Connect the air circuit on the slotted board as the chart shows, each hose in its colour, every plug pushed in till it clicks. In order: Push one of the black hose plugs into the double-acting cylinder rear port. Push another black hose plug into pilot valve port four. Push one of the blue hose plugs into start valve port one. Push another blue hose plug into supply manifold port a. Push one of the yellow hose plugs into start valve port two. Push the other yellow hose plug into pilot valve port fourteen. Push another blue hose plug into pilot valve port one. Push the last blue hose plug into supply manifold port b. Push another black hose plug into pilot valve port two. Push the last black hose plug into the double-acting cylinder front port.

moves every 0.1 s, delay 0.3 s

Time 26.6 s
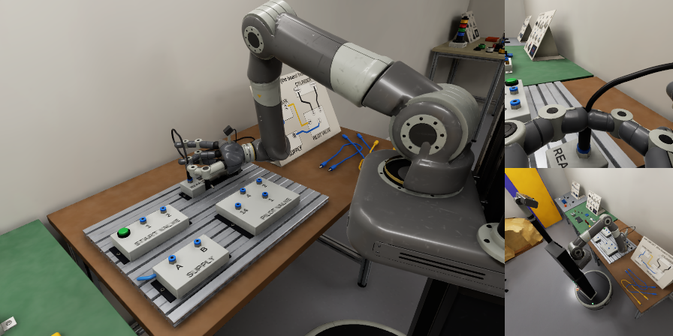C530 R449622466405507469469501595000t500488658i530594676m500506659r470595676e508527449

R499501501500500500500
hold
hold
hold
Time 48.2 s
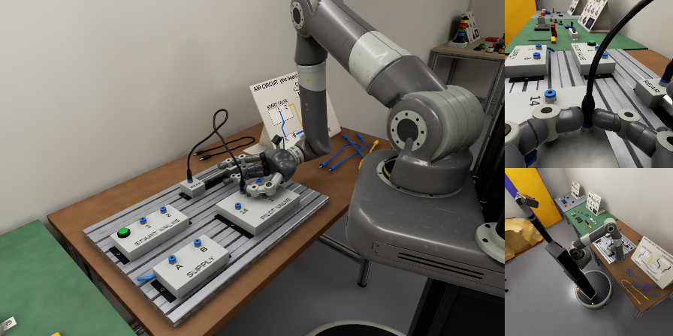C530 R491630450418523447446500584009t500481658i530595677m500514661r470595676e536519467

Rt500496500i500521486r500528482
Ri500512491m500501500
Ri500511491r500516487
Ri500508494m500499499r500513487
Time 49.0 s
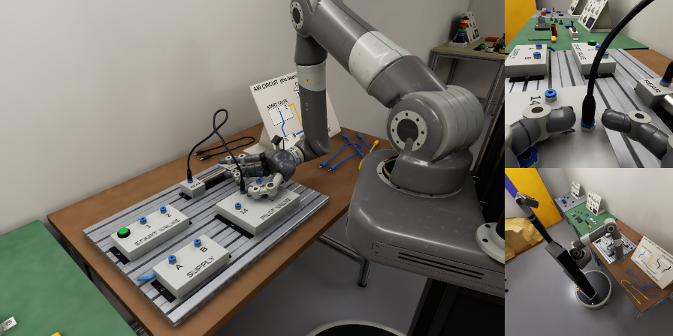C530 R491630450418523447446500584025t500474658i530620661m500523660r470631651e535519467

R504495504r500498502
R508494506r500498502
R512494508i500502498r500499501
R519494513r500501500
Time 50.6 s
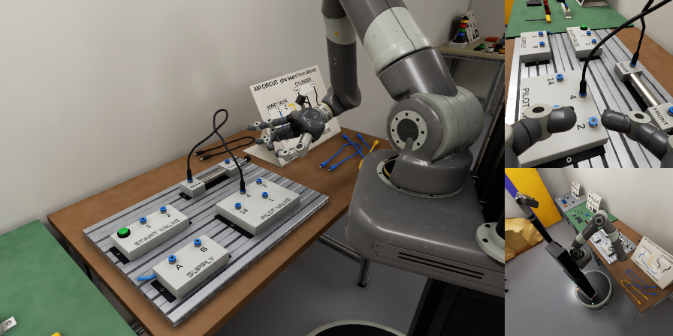C530 R515608468426557464456500590025t500475658i530622659m500523660r470625657e544488447

R518491518508516478500
R519493519506518479500
R520494521505521479500e497487460
R520496521503522480500e490494467
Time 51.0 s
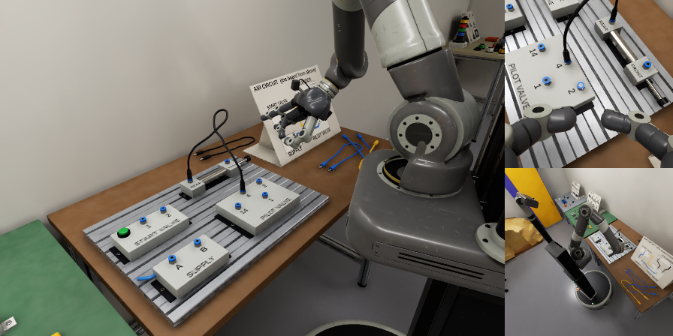C530 R522604475441579486475499597025t500475658i530622659m500523660r470625657e543474424

R519498521502523482500e484500476
R519500522500524484500e474507484
R519501521499525485500e464515490
R518503520498525486500e457522496
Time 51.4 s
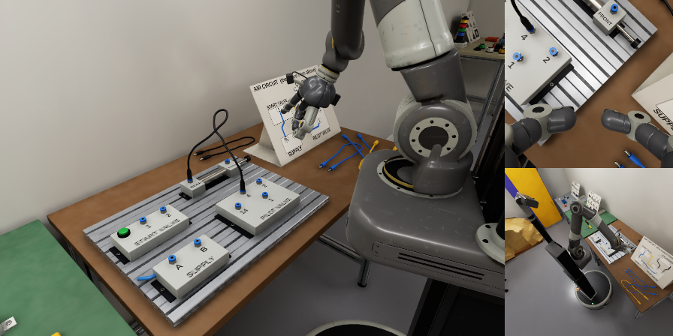C530 R532602484464593505509498600025t500475658i530622659m500523660r470625657e540470410

R517504520497526488500e455528502
R517505519496527490500e457532508
R516506518496526491500
R515507517495526492500
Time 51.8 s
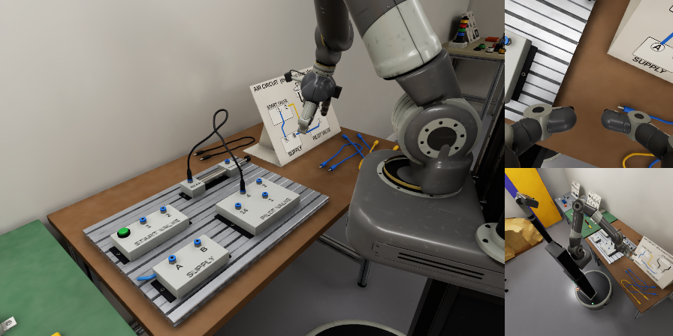C530 R541603493486598511546497589025t500475658i530622659m500523660r470625657e523479409

R515507517495528494500
R515508516496528496500
R514508514496528497500
R513509513496528497500
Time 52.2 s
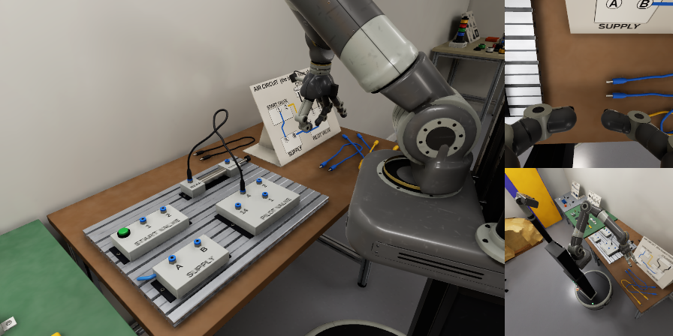C530 R549606502502600504582496557025t500475658i530622659m500523660r470625657e509494416

R512510513496528498500
R511511512496528499500e495529526
R511511511497528500500e497528525
R510511510497528500500
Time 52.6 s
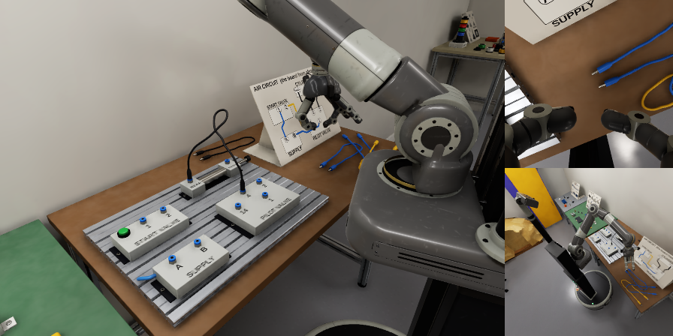C530 R554609507506600497597495522025t500475658i530622659m500523660r470625657e504507428

R509512509498528500500
R508513508498528500500
R507513506499527501500
R506516505499524501500
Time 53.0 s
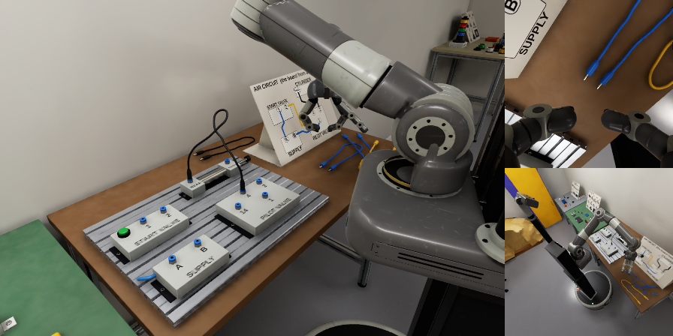C530 R558615511503599490597494478025t500475658i530622659m500523660r470625657e504519439

R505519504499520501500
R503519502500514500500
R502516501500509500500
R501512500
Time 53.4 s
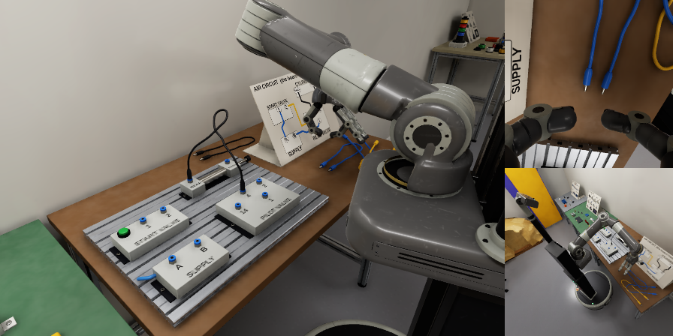C530 R561622513498599487583494444025t500475658i530622659m500523660r470625657e505528446

R500509500
R500504499501500500500
R500501499
Re498503499
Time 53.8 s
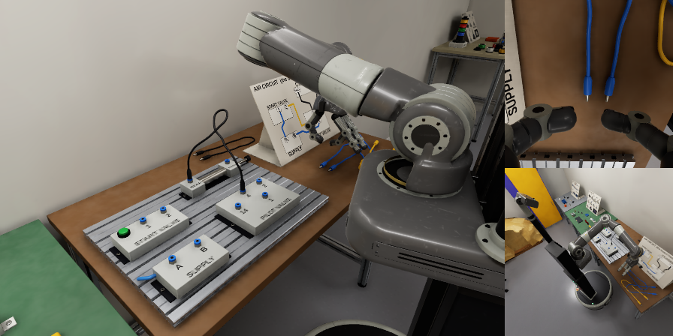C530 R561628514497599487578494438025t500475658i530622659m500523660r470625657e505532448

hold
hold
R502504502501500500500
R505509504503499499500
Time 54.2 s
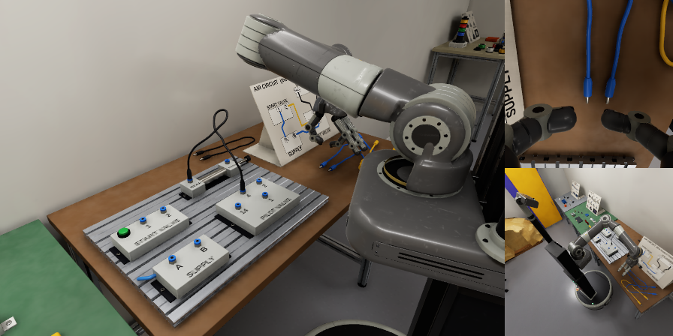C530 R561628514497599487578494437025t500475658i530622659m500523660r470625657e504533448

R508518507506499499500
R509525508508499499500
R509527507507498498500
R506526505505499498500
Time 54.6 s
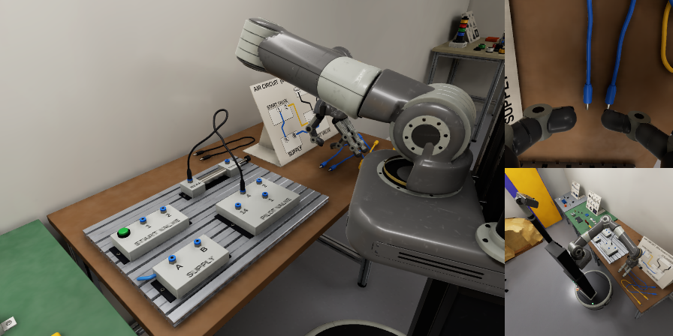C530 R564634516498600493578498438025t500475658i530622659m500523660r470625657e504536448

R503522502503500499500e497520501
R501516500
R500510500
R500506500
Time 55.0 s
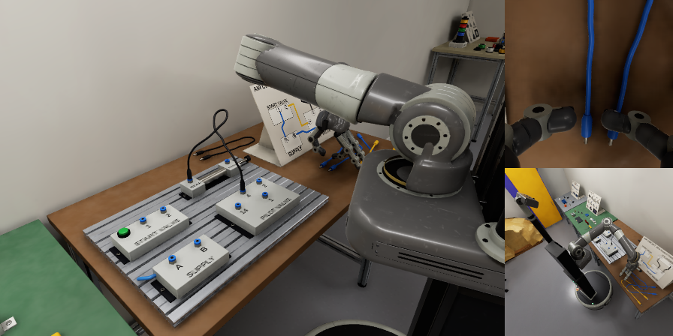C530 R566645518500600499579500439025t500475658i530622659m500523660r470625657e502545449

hold
hold
hold
hold
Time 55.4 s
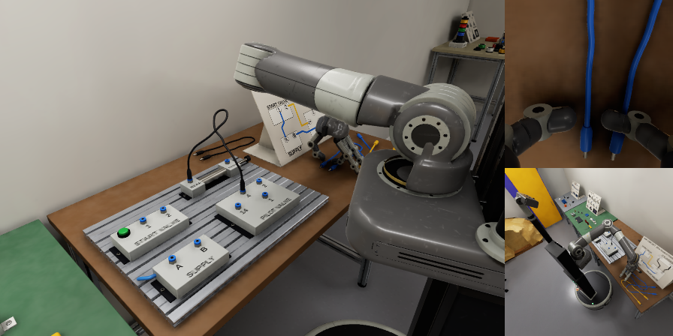C530 R566647518500600500579500439024t500475658i530622659m500523660r470625657e502547449

hold
Rt500505500i500502498m500495500
hold
hold
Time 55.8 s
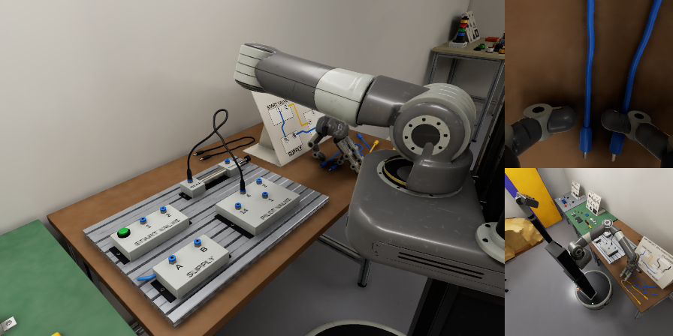C530 R566647518500600500579500439024t500475658i530622659m500523660r470625657e502547449

Rt500504500i500503497m500495500
Rt500503500m500495500
Rt500503500m500495500
Rt500504499m500495500
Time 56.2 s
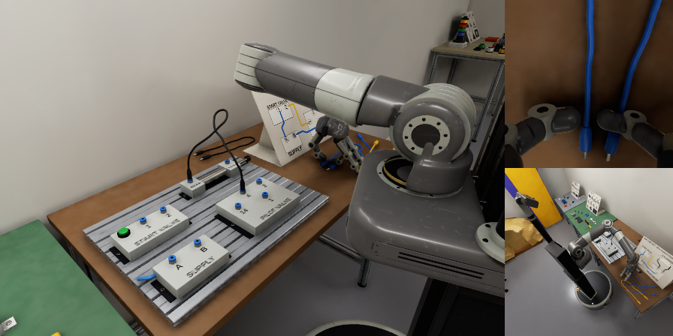C530 R566647518500600500579500439014t500480658i530621660m500517660r470625657e502547449

Rt500504499m500495500
Rt500504499m500495500
Rt500504500m500495500
Rt500504500m500495500
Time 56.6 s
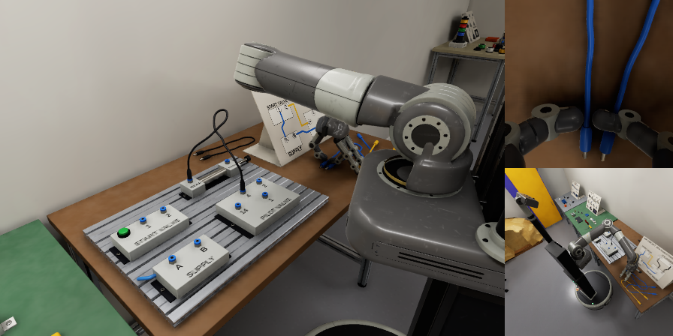C530 R566647518500600500579500439004t500484658i530621660m500511660r470625657e502547449

Rt500504500m500495500
Rt500505500m500495500
Rm500499499
Rt500504497i500503497m500494496r500499501
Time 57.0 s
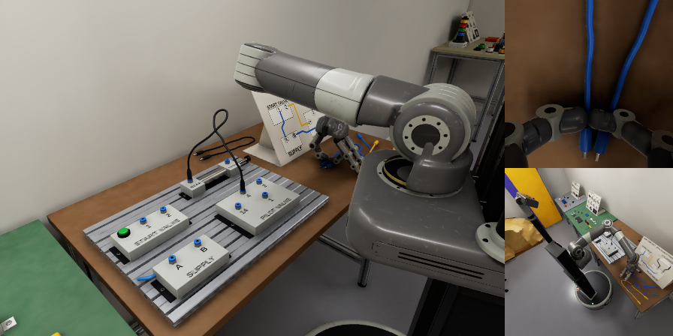C530 R566647518500600500579500439000t500486659i530621660m500508661r470625657e502547449

R500499500t500509493i500500499m500484490r500494505
R500496500t500514490i500496503m500476484r500493506
R500493500t500515489i500494505m500475482r500493506
R500487500i500494504r500492506
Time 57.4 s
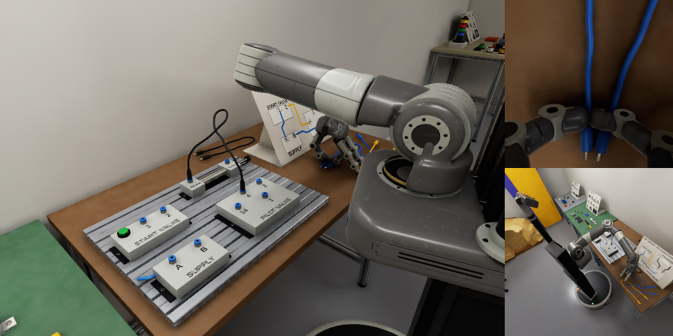C530 R566646518500600500579500439000t500487659i530619662m500508661r470622659e502547449

R500480500i500496503r500492506
R500476500i500496502r500492506
R500476500i500494504r500492505
R499480500i500496503r500492505
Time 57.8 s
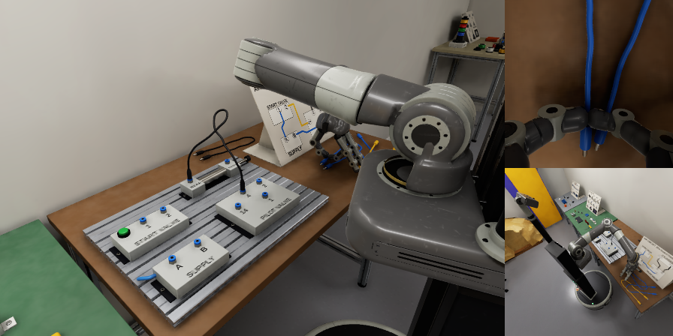C530 R566641518500600500579500439000t500487659i530611668m500508661r470614665e502543448

R500486500i500494503r500492505
R500493500i500497501r500492504
R500498500i500499500
Ri500496502r500496502
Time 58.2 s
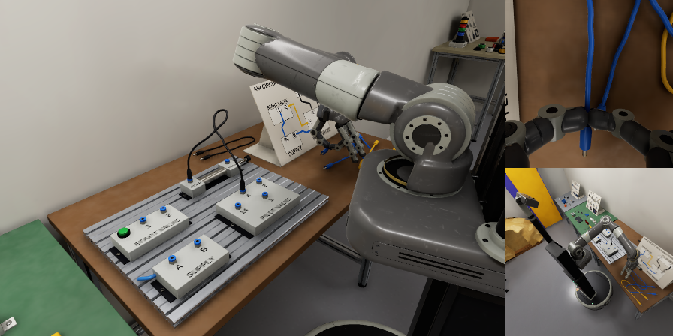C530 R566632518500600500579500439000t500487659i530604672m500508661r470604672e502537447

Ri500494503r500495502
hold
R499497499500499501500i500496502
R498492498500499502500i500496501
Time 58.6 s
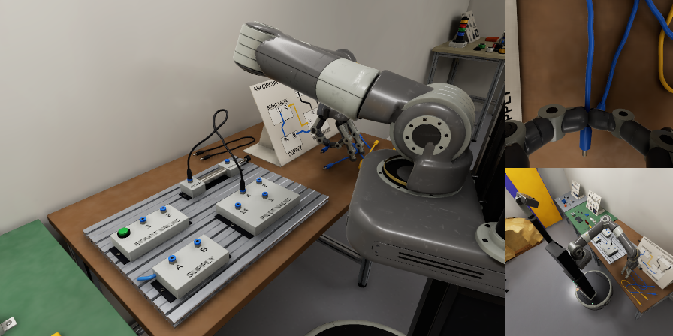C530 R566632518500600500579500439000t500487659i530601674m500508661r470599675e502536447

R495484497500498503500i500497501e502487497
R492474495500496505500i500497501e505476495
R488463493499494507500e509464493
R483454491499492510500e513455489
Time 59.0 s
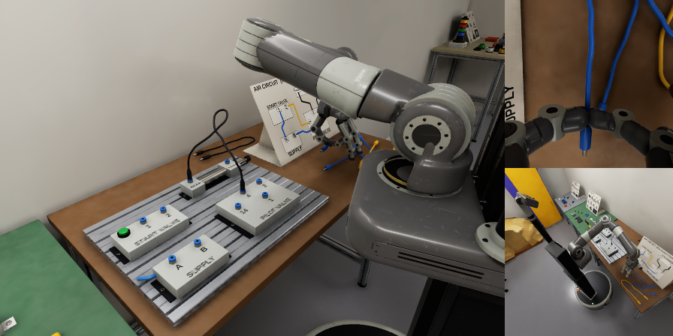C530 R565628517497600500580502441000t500487659i530595676m500508661r470595676e503533446

R478450490499491512500
R474449488500490513500
R471450488501489514500
R468453488502489515500
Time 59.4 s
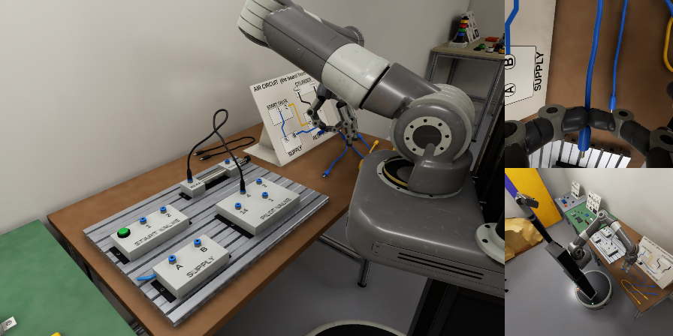C530 R555606513481598498586516452000t500487659i530594676m500508661r470595676e508514441

R465455488502488515500
R463456488503488515500e522464477
R461457489505489516500e520468476
R460458490506489515500
